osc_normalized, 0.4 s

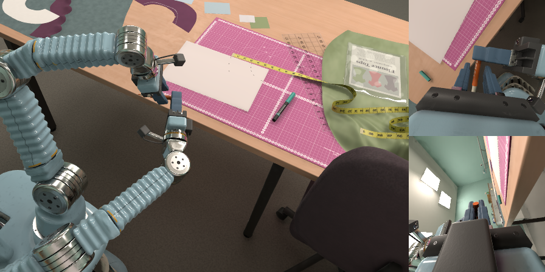R 238 545 834, -48 87 11, -17 3 -98, 11. L 207 522 852, 14 33 -94, 45 -86 -23, 32. Camera 585 -57 1608, -22 54 -81, 88 46 7

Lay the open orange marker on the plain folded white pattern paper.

[0.000, 0.000, 0.000, 0.000, 0.000, 0.000, 0.99, 0.003, 0.005, -0.005, 0.000, 0.000, 0.000, 1.00]
